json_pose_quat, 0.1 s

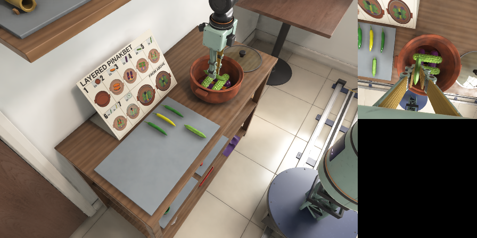R 718 37 932, 0 0 -100, 2 -100 0, 16. Camera 358 786 1703, 35 -47 -81, -81 -59 -1
{"arm": {"position": [0.718, 0.037, 0.932], "rotation": [0.002, -1.000, -0.012, 0.002], "gripper": 0.016}}

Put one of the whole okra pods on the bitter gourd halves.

{"arm": {"position": [0.719, 0.037, 0.905], "rotation": [0.002, -1.000, -0.017, 0.002], "gripper": 0.008}}
